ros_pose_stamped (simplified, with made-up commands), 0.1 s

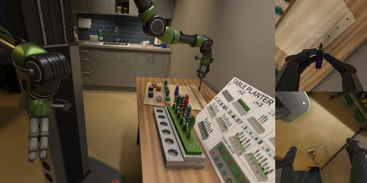R 137 -266 119, 7 -35 -93, 89 -40 22, 126, tips 0 -75 146, 12 74 147, -12 74 147. L 517 653 163, 0 0 -100, 48 88 0, 16, tips 0 15 145, 12 -18 146, -12 -18 147. Base. Camera 542 -451 453, -38 83 -40, 89 44 6
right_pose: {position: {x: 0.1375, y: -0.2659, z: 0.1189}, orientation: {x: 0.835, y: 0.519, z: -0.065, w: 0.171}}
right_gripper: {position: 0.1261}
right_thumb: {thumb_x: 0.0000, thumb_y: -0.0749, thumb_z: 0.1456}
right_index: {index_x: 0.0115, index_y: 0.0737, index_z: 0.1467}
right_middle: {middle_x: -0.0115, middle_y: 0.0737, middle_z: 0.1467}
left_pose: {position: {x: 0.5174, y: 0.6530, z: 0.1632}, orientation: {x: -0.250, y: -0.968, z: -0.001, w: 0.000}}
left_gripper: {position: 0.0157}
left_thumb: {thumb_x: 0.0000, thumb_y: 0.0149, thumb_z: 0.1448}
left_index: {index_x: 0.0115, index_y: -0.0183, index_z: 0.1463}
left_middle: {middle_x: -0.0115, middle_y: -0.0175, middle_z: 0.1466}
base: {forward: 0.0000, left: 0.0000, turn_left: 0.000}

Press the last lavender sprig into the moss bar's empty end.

right_pose: {position: {x: 0.1376, y: -0.2658, z: 0.1189}, orientation: {x: 0.835, y: 0.519, z: -0.064, w: 0.170}}
right_index: {index_x: 0.0115, index_y: 0.0736, index_z: 0.1468}
right_middle: {middle_x: -0.0115, middle_y: 0.0736, middle_z: 0.1468}
left_pose: {position: {x: 0.5173, y: 0.6537, z: 0.1668}, orientation: {x: -0.250, y: -0.968, z: 0.000, w: 0.001}}
left_gripper: {position: 0.0011}
left_thumb: {thumb_x: 0.0000, thumb_y: -0.0006, thumb_z: 0.1380}
left_index: {index_x: 0.0115, index_y: -0.0063, index_z: 0.1424}
left_middle: {middle_x: -0.0115, middle_y: -0.0034, middle_z: 0.1413}
base: {forward: 0.0001, left: -0.0001, turn_left: 0.000}
